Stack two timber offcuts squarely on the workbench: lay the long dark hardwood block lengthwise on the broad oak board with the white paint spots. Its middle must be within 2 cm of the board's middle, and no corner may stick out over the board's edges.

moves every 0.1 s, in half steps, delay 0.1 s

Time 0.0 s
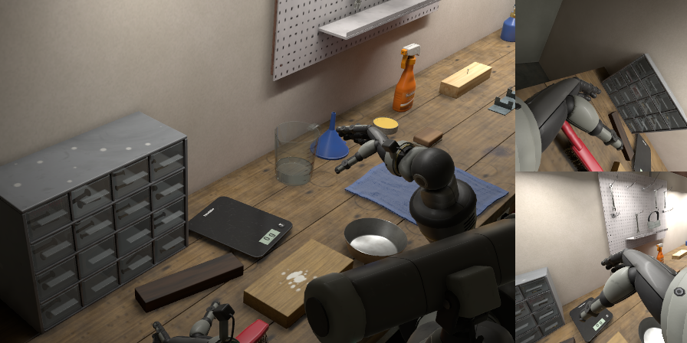C532 R550671537417549526510467594080t513490603i518589604m503590605r489590602l476588586e616730507 L483700447494518598590459513081t513510603i518411604m503411605r489410602l476412586e498743358

hold
R487508500499496498500t500503501i500497501m500496500r500496500l500497501
R467522501498492496500t500505501i500495501m500495500r500495500l500497502
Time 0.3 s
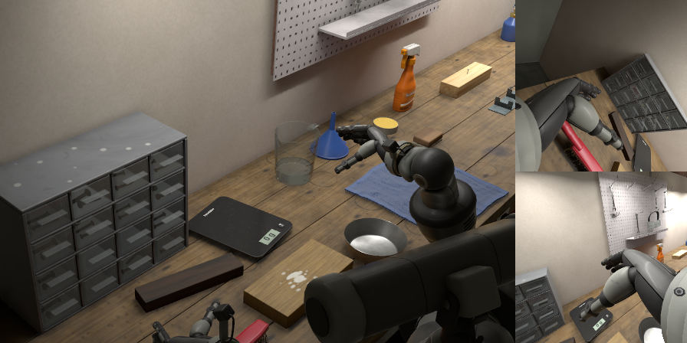C532 R550671536417550526509467594080t513490603i518589604m503589605r489590602l476588586e616730507 L483700447494518598590459513081t513510603i518411604m503411605r489410602l476412586e498743358

R445536503497488495500m500495500r500495500
R428546505496482491500t500505500i500495500m500495500r500495500
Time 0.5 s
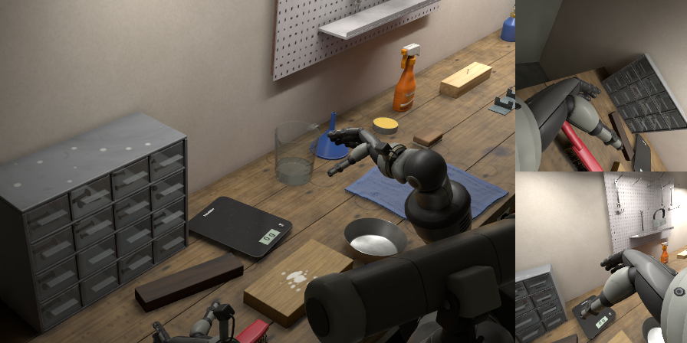C532 R545674537417551522505468594079t513493604i518585605m503586605r490586602l476585587e616731507 L483700447494518598590459513081t513510603i518411604m503411605r489410602l476412586e498743358

R420552505497480490500t500505501i500498500m500499500l500498501
R419556503497480490500t500518501i500491501m500496500l500497502
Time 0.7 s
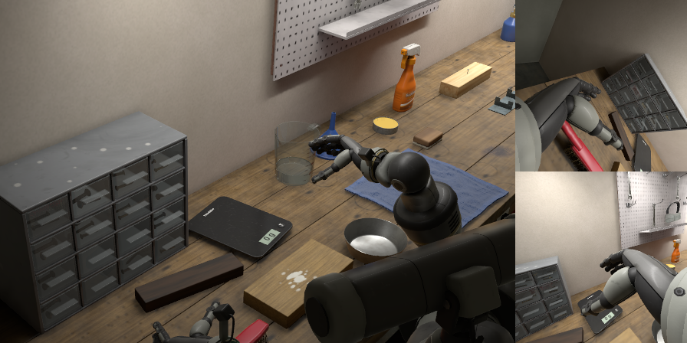C532 R536680537418555515497469595074t513496604i518582605m503583605r490583602l476585587e615731507 L483700447494518598590459513081t513510603i518411604m503411605r489410602l476412586e498743358

R419558503496480491500t500501500i500499500m500499500l500498501
R419560503496480491500t500508500i500495500m500497500l500498501e494490510
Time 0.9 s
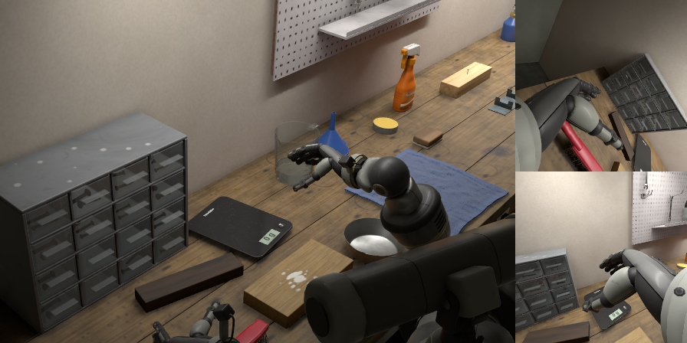C532 R527686537419558508488471595062t513505606i518578606m503582605r490582602l476583588e614731507 L483700447494518598590459513081t513510603i518411604m503411605r489410602l476412586e498743358

R420562502497478490500t500492499i500503499m500499500
R422564501496478488500
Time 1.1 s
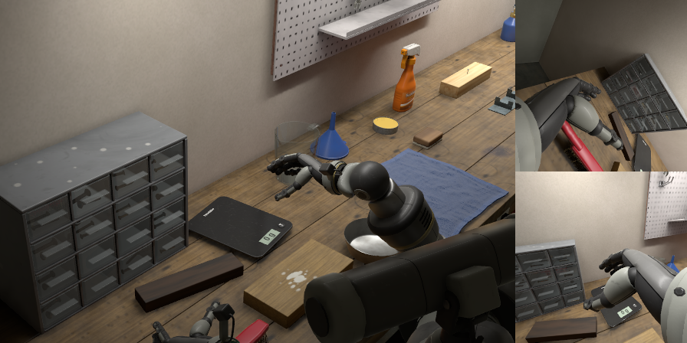C532 R518693537421561501480473594061t513505605i518577606m503581605r490582602l476581589e613730508 L483700447494518598590459513081t513510603i518411604m503411605r489410602l476412586e498743358

R425564502496480488500
R427568501496480491500
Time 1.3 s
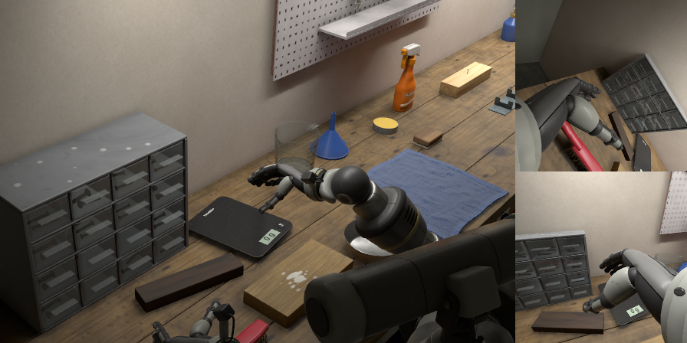C532 R509700537424565493471475592068t513499605i518580605m503580605r490582602l476581589e612729510 L483699447494518598590459513081t513510603i518411604m503411605r489410602l476412586e498743358

R428572500496480491500
R432574498497480490500
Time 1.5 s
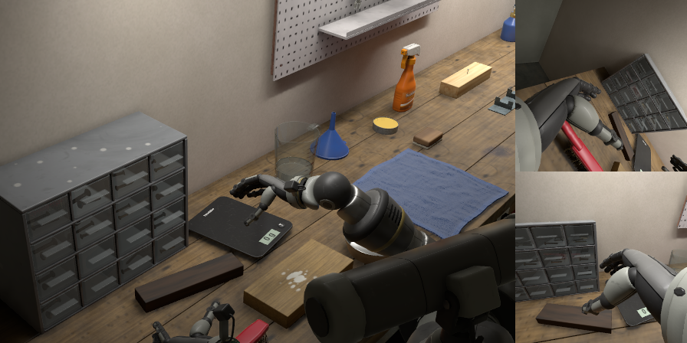C532 R501708537427567486463478590070t513498605i518580605m503580605r490582602l476581589e609728511 L483700447494518598590459513081t513510603i518411604m503411605r489410602l476412586e498743358

R438576497497480490500
R443578497496480491500
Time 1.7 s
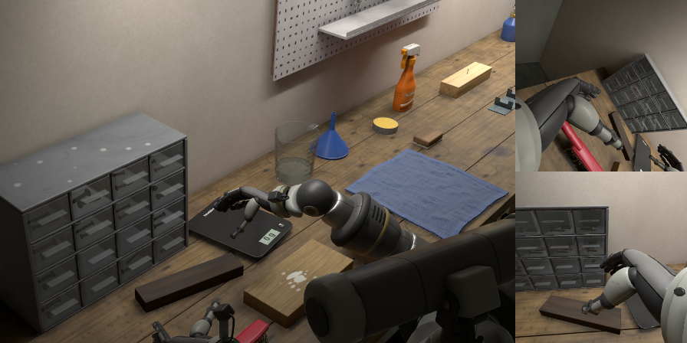C532 R494717536431570480455480587070t513498605i518580605m503580605r490582602l476581589e606727512 L483700447494518598590459513081t513510603i518411604m503411605r489410602l476412586e498743358

R453572497496482493500
R467560496497486495500
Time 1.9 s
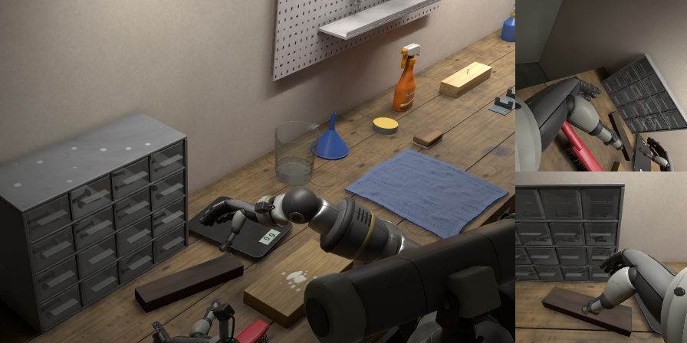C532 R488726536436572474448484584070t513498605i518580605m503580605r490582602l476581589e602728513 L483700447494518598590459513081t513510603i518411604m503411605r489410602l476412586e498743358

R480538496498492496500
R493514499499496498500
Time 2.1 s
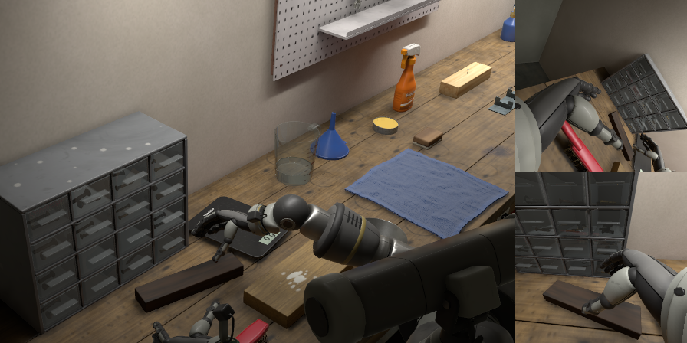C532 R485732535438573470444485581070t513498605i518580605m503580605r490582602l476581589e599729513 L483700447494518598590459513081t513510603i518411604m503411605r489410602l476412586e498743358

R500502500
hold
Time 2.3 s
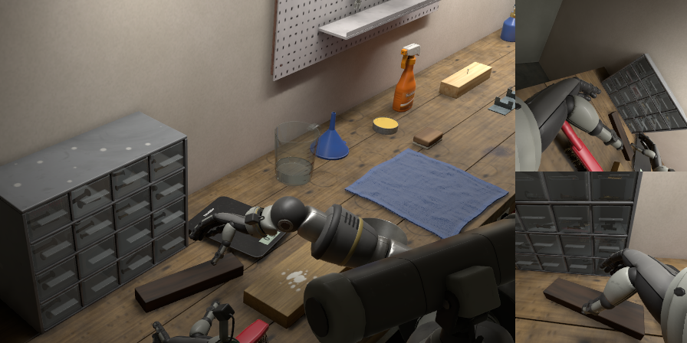C532 R484733535439573469442486581070t513498605i518580605m503580605r490582602l476581589e598729513 L483699447494518598590459513081t513510603i518411604m503411605r489410602l476412586e498743358

hold
R492510497
R480526496
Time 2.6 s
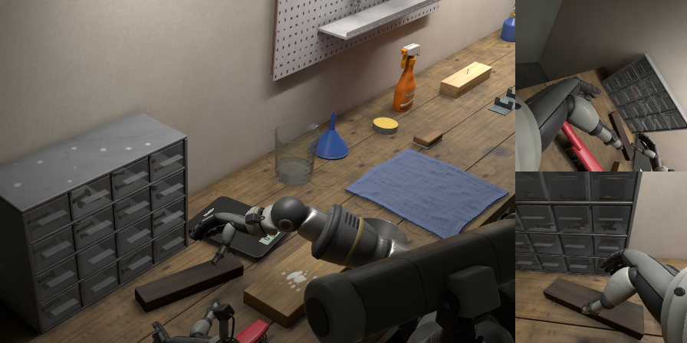C532 R484733535439573469443486581070t513498605i518580605m503580605r490582602l476581589e598729512 L483700447494518598590459513081t513510603i518411604m503411605r489410602l476412586e498743358

R470542495
R468552494
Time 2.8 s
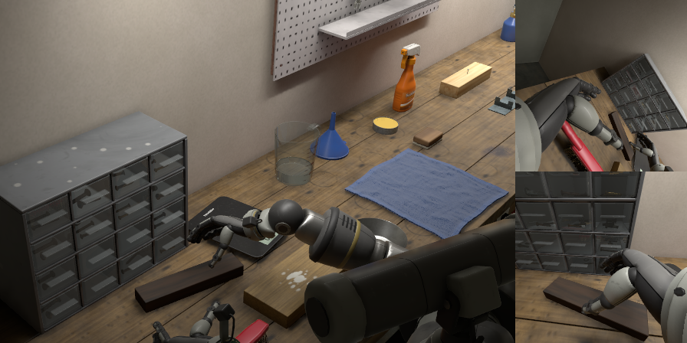C532 R482735535439573469443486581070t513498605i518580605m503580605r490582602l476581589e596730512 L483700447494518598590459513081t513510603i518411604m503411605r489410602l476412586e498743358

R475554495500502500500
R485554496
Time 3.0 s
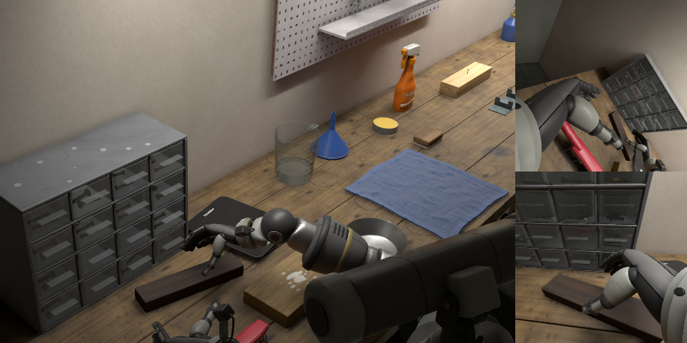C532 R479741534439573469443486581070t513498605i518580605m503580605r490582602l476581589e593733510 L483700447494518598590459513081t513510603i518411604m503411605r489410602l476412586e498743358

R493546499
R498534501
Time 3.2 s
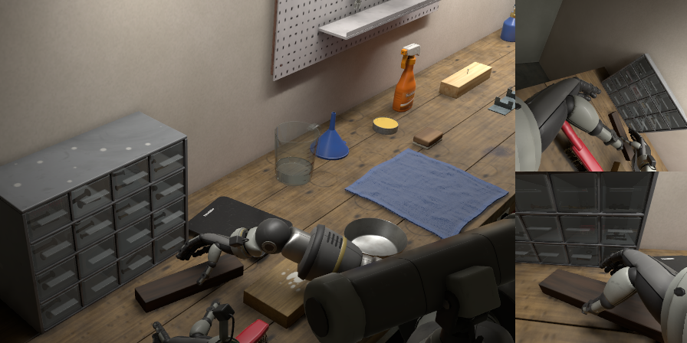C532 R477747533439573470443486581070t513498605i518580605m503580605r490582602l476581589e592736508 L483700447494518598590459513081t513510603i518411604m503411605r489410602l476412586e498743358

R502520499
hold
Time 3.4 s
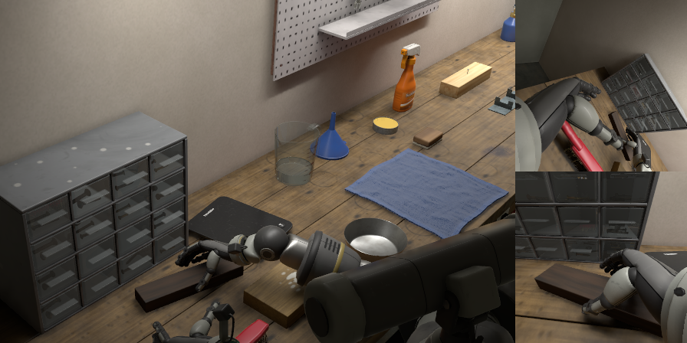C532 R476751534439573470443486581070t513498605i518580605m503580605r490582602l476581589e592737507 L483700447494518598590459513081t513510603i518411604m503411605r489410602l476412586e498743358

R500500500
hold
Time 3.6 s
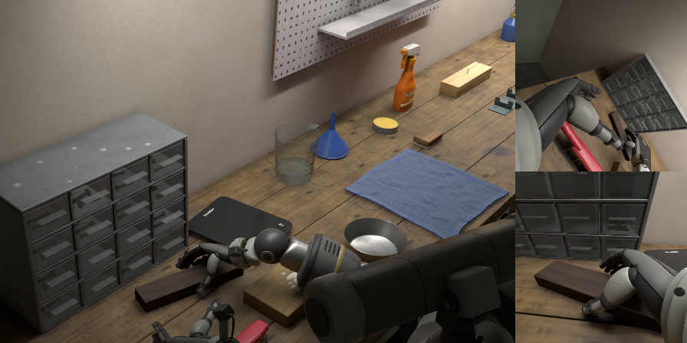C532 R477752533439573470443486581070t513498605i518580605m503580605r490582602l476581589e592738506 L483699447494518598590459513081t513510603i518411604m503411605r489410602l476412586e498743358

Ri500498500
R500502500t500503500i500495500m500496500r500496500l500497501
R497504499502500499500t500505500i500494500m500495500r500495500l500496502
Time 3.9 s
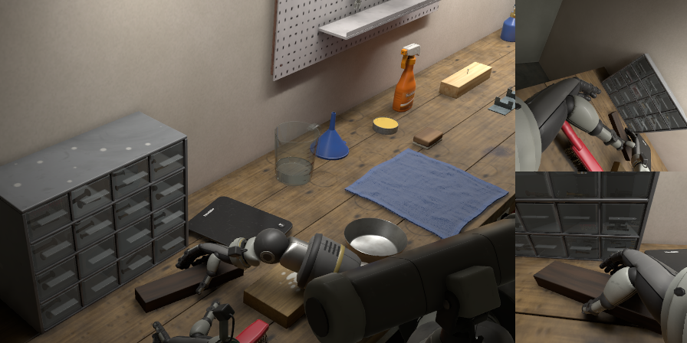C532 R477752534439573470443486581069t513498605i518579605m503580605r490581602l476581589e592738506 L483700447494518598590459513081t513510603i518411604m503411605r489410602l476412586e498743358

R497506499i500494500m500495500r500495500l500499500
Rt500504500i500494500m500495500r500495500l500502499
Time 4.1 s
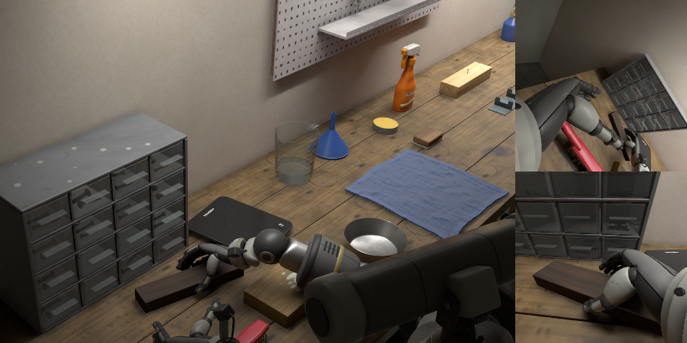C532 R476752533439573470443485581062t513501605i518575605m503576605r490578602l477578591e592738506 L483700447494518598590459513081t513510603i518411604m503411605r489410602l476412586e498743358

Rt500499500i500494500m500495500r500495500
Ri500494500m500495500r500495500
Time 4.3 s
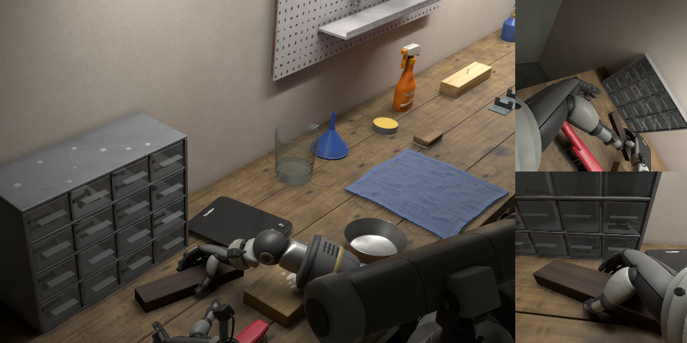C532 R476753533439574470443486581057t513503605i518571605m503574605r490575602l477579590e591738506 L483700447494518598590459513081t513510603i518411604m503411605r489410602l476412586e498743358

Ri500494500m500495500r500495500
Ri500500501m500495500r500495500
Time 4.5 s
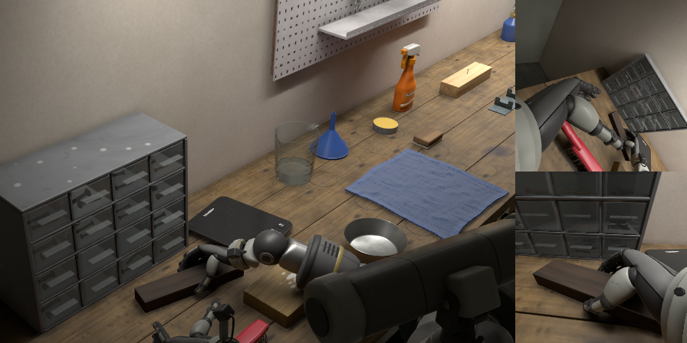C532 R476753533439574470443486581055t513501605i518568605m504570605r490571602l477580590e591738506 L483700447494518598590459513081t513510603i518411604m503411605r489410602l476412586e498743358

Ri500501500m500495500r500495500
Rm500495500r500495500
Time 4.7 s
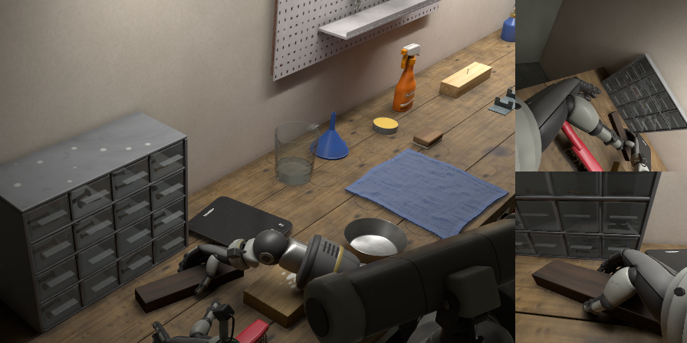C532 R476753533439573470443486581054t513501605i518568606m504567605r490568602l477580590e591738506 L483700447494518598590459513081t513510603i518411604m503411605r489410602l476412586e498743358

Rm500495500r500495500
Rt500502500i500499500m500499500r500496500l500494502
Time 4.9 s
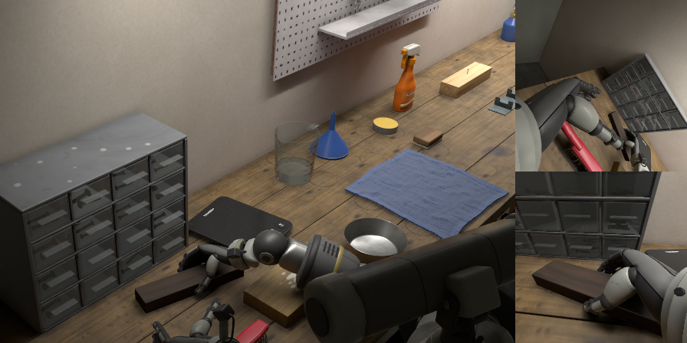C532 R476753533439573470443486581054t513500605i518569605m504565605r490565602l477580590e591738506 L483700447494518598590459513081t513510603i518411604m503411605r489410602l476412586e498743358

Rt500513500i500493499m500498499r500497500
Rt501524499i500488499m500495498l500494502
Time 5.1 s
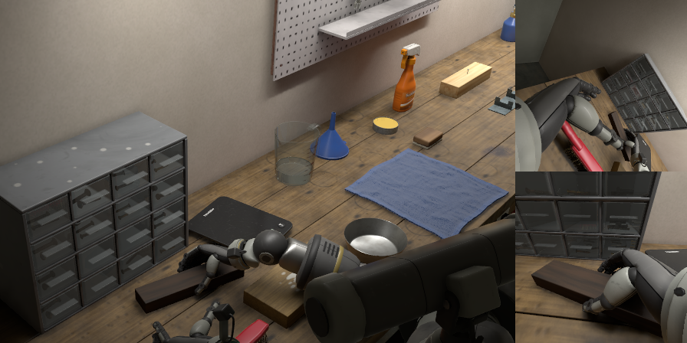C532 R476753533439573470443486581053t513501605i518568605m504565606r490563602l477577591e591738506 L483700447494518598590459513081t513510603i518411604m503411605r489410602l476412586e498743358

Rt501529497i500487498m500493498r500496499
R500488500r500495499
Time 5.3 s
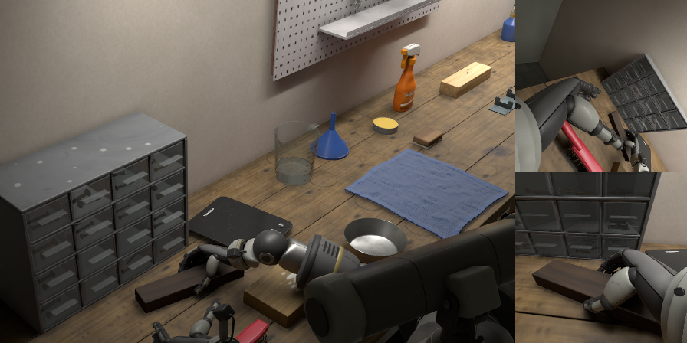C532 R476753533439574470443486581049t513503605i518566605m503565605r490563602l477574592e591738506 L483700447494518598590459513081t513510603i518411604m503411605r489410602l476412586e498743358

R500468500t501529496i499485497m500490498
R509444500
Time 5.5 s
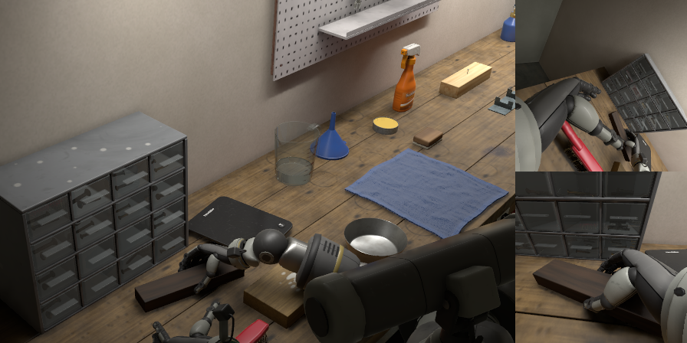C532 R476751533439574470443486581049t513504605i518566605m503565605r489563602l477573592e591738506 L483700447494518598590459513081t513510603i518411604m503411605r489410602l476412586e498743358

R523430502500496500500
R549438504498492501500
